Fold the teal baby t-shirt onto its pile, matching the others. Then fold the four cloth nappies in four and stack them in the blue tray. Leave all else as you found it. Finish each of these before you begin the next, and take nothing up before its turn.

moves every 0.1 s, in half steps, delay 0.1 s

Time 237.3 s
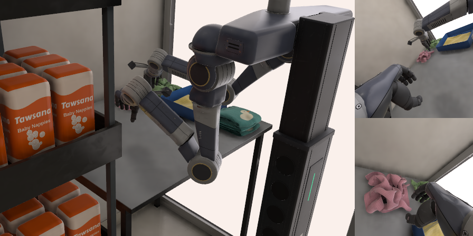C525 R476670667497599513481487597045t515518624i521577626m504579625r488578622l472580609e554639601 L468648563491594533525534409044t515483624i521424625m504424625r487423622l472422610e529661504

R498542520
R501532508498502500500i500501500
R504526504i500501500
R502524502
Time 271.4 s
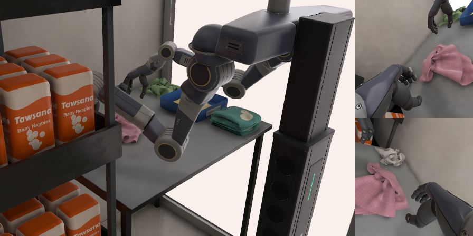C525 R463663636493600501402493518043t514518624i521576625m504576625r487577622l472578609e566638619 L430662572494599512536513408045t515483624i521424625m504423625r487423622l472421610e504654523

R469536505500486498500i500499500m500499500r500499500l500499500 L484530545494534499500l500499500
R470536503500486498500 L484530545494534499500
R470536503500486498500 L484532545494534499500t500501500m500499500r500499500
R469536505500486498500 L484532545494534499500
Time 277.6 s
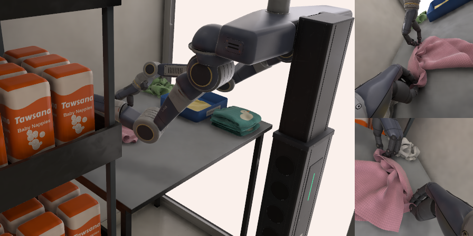C525 R452686637496600500400496500000t516544621i521557624m504557623r487556622l473558609e554630615 L423686590500600505491505401000t516456621i520442624m504441624r487443622l472441610e487643531

R504500498 Lt501491497r500501500
Rm500497499r500498500l500499500 Li500508498
Rt501513495i500489496m501496499l500499500 Lt501490496r500501500l500501500
Rl500499500 Li500509497m500504499r500501500
Rl500499500 Lr500501500
Rt501514494i499488496r500499500l500499500 Lr500501500
R504502498l500499500 Lt501489496l500501500
hold
Rm500496499l500499500 Lr500501500
R504502500r500499500 Lm500504499
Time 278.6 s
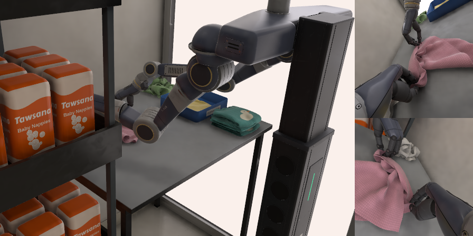C525 R452686637496600500400496500000t516543622i520557625m505555624r487552622l472554609e554631616 L423686590500600505491505401000t516456622i521442625m504441624r487446622l472444610e487643531

Li499510497
Rt502515494i500487496l500499500 L502502500
Lt501489495l500501500
Rm500496498 Lt501488495m500505498r500501500
Rt501516493i500487495r500499500l500499500
hold
L502502498
R506494499 L502494498502498500500
R508482499500500502500 L504482496504496500500i499510496
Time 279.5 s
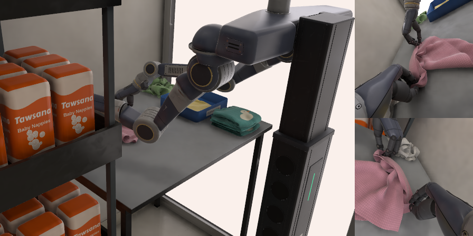C525 R452685637496600500400496500000t516543622i522556626m505554624r487551622l472553609e554630616 L423685590500600506491506401000t516456622i521443625m504442625r487447622l472445610e487643531

R508472499501500506500t501516493 L504472496504496500500
R508468497501500506500 L506468497506496501500
R508466497499500506500 L506468499506496499500
R508468499499500506500 L504470498506496499500
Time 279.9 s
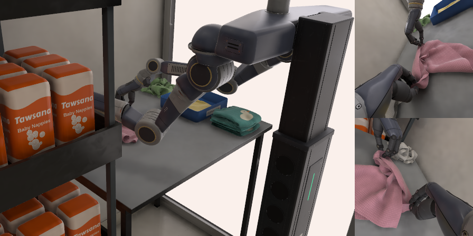C525 R453680637492600500400492500000t516544622i522556626m505554624r487551622l472553609e557633616 L424680589500600510495510401000t516456622i521443625m504443624r487447622l472445610e488644530

R508470499 L502470498506494501500
R508470499500500504500 L504472498506494501500
R506478499500500504500 L506480499
R504490498 L504490498
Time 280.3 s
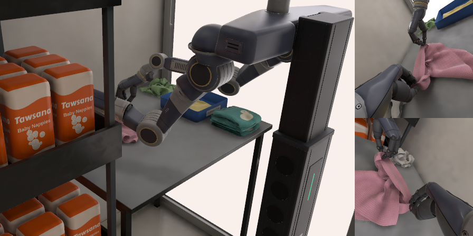C525 R454674636489599500401489500000t516544622i522556626m505554624r487551622l472553609e560635617 L424674589500599514498514401000t516456622i521443625m504443624r487447622l472445610e490645530

hold
hold
hold
hold
hold
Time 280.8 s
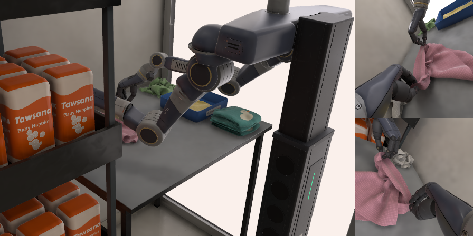C525 R454673636489599500401489500000t516544622i522556626m505554624r487551622l472553609e560635617 L424674589500599514498514401000t516456622i521443625m504443624r487447622l472445610e490645530

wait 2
R512478497499502506500 L504476498504496498500
R521456494501504510500 L508454497508492499500
R527448495501506510500 L513446495510492501500
R525450492501506510500 L512448497510492501500e511502507
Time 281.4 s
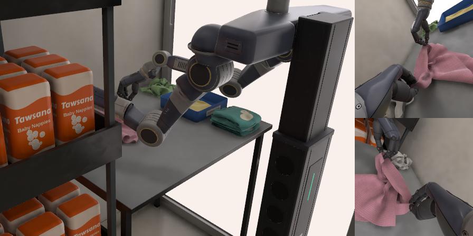C525 R456669636485599500401485502000t516544622i522556626m505554624r487551622l472553609e563637617 L425669589500599517501517401000t516456622i521443625m504443624r487447622l472445610e490646530

R523450494501506510500 L510450497510492499500
R523452494499506510500 L510450497510492499500
R523452494499506510500 L508450497510490501500
R521450494501506510500 L508450497510490501500
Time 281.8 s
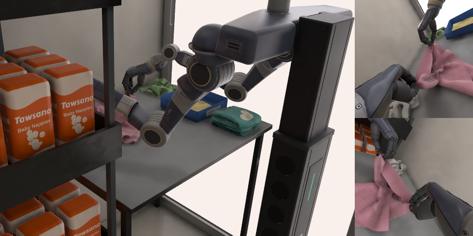C525 R460658635477597501403477506000t516544622i522556626m505554624r487551622l472553609e568641617 L427658589498597524507525403000t516456622i521443625m504442625r487447622l472445610e493646531

R521448494501506510500 L510448497510492501500
R521448494501506510500 L510448497510492501500
R521450494501508510500 L508448497510492501500
R519450494501508510500 L508450497510492501500
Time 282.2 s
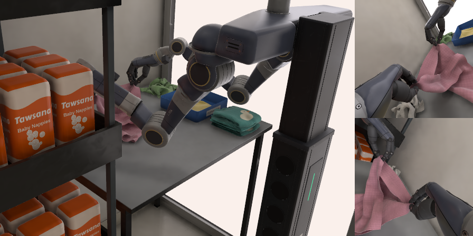C525 R464647634469595503405469511000t516544622i522556626m505554624r487551622l472553609e571643616 L429647589495595531514532406000t516456622i521443625m504442625r487447622l472445610e494647531

R519450494503506510500 L508450497510492503500
R517450496503506510500e505500507 L509450495512492503500
R517450496501506510500 L511448495512492501500
R517448496501506510500 L510448497510492501500
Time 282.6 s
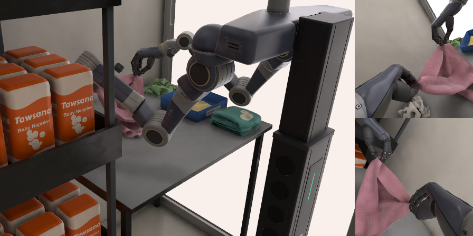C525 R468636633462592507409461515000t516544622i522556626m505554624r487551622l472553609e573644616 L430636588492592539519539410000t516456622i521443625m504442625r487447622l472445610e494647532

R517448496503508510500 L508448499510492503500
R517448494503508510500 L508450497510490503500
R517450494503506510500 L509450495510490503500
R517450496503506510500 L508450497510492503500
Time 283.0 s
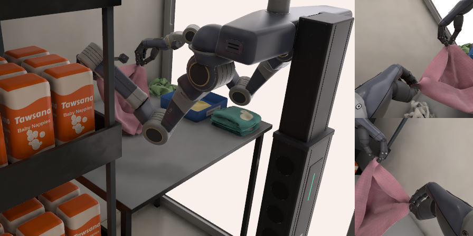C525 R471625632455589510413454519000t516544622i522556626m505554624r487551622l472553609e573644616 L431624588487589545524547415000t515456622i521443625m504442625r487447622l472445610e494646534

R515448495503508510500 L508450497510492503500
R515448495503508510500 L508450497510492503500
R515450493503508510500 L508450497512492503500e498488518
R515448493503508510500 L508448497512492505500
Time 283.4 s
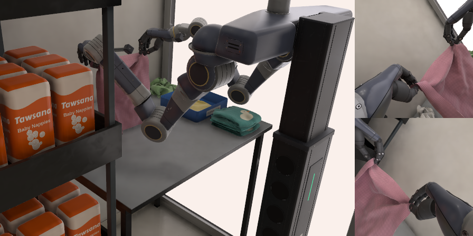C525 R473614631449585515418447523000t516544622i522556626m505554624r487551622l472553609e572643617 L433614588482585550528553420000t515456622i521443625m504442625r487447622l472445610e493644536

R515448495503506510500 L508448497510492505500
R513448495503506510500 L508450497510492505500
R513450495505508511500 L508450497510492505500
R511452495505508511500 L508454497510492503500
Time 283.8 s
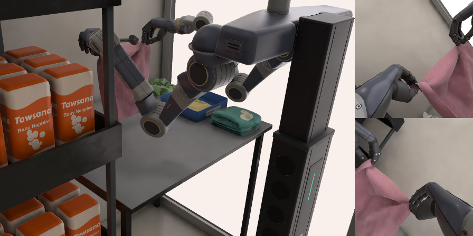C525 R476602630443580519424440526000t516544622i522556626m505554624r487551622l472553609e569641618 L434602588476580556531560427000t515456622i521443625m504442625r487447622l472445610e492642539

R508470497 L504470498
R504488498 L502488498
R502498500
hold
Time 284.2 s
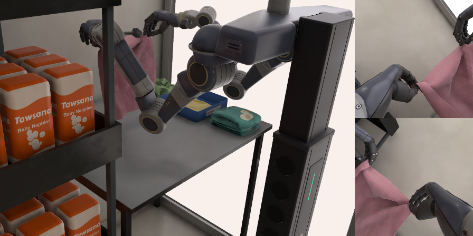C525 R477596630440577523428436527000t516544622i522556626m505554624r487551622l472553609e567639618 L434596588473577558532564430000t515456622i521443625m504442625r487447622l472445610e491640541

hold
hold
hold
R502500500
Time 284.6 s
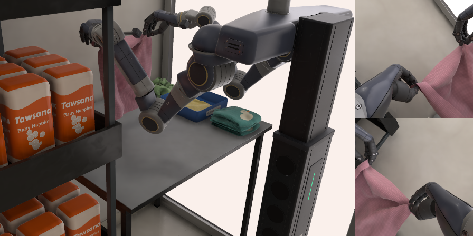C525 R477596630440577523428436527000t516544622i522556626m505554624r487551622l472553609e567639618 L434596587473577558532564430000t515456622i521443625m504442625r487447622l472445610e491640541

hold
hold
hold
hold
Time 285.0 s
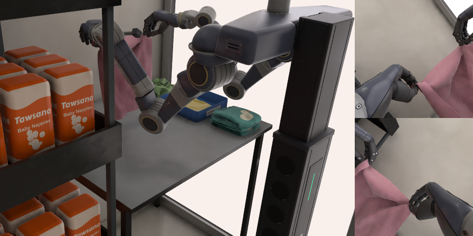C525 R476596630440577523428436527000t516544622i522556626m505554624r487551622l472553609e567639618 L434596587473577558532564430000t515456622i521443625m504442625r487447622l472445610e491640541

R504500500504500498500 L504500500495508512500
R504500500511498495500 L506500503490516523500
R506500501513496493500 L506500503487520525500
R506500501511496493500 L506500503487520525500
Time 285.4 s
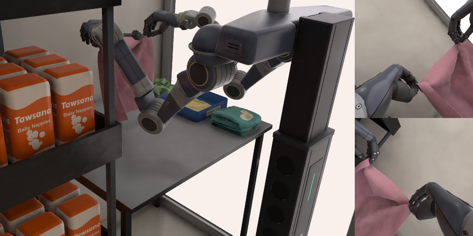C525 R477596631442577525427437524000t516544622i522556626m505554624r487551622l472553609e567639619 L435596588470577557523563426000t516456622i521443625m504442625r487447622l472445610e490640540

R504498500511496493500 L506498501487520525500
R504498500511498495500 L508500501487520525500
R506500501513498495500 L506500501487520525500
R506500501513496493500 L508500503487520525500
